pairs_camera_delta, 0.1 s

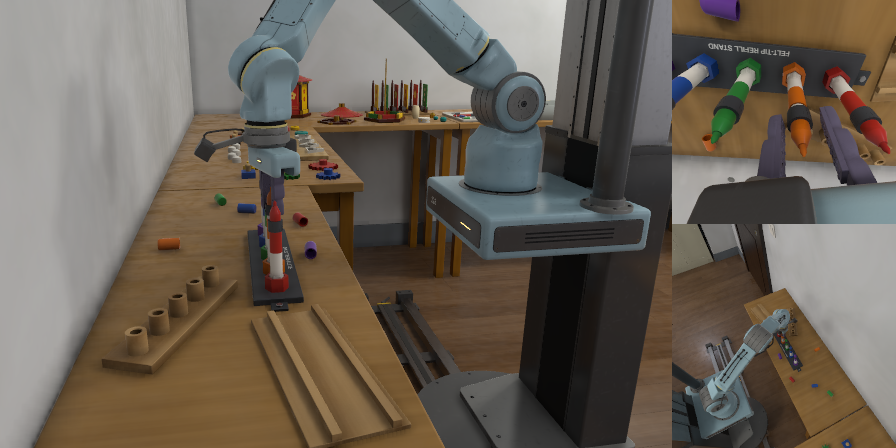R -104 -35 892, 0 95 30, 47 27 -84, 31. Base. Camera 361, 0 -95 -30

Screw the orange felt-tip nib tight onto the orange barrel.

position x=+1 y=+5 z=-2 rotation rx=+0.0 ry=-0.2 rz=+0.5 grip=-31 | base forward=+0 left=+0 turn_left=+0.0
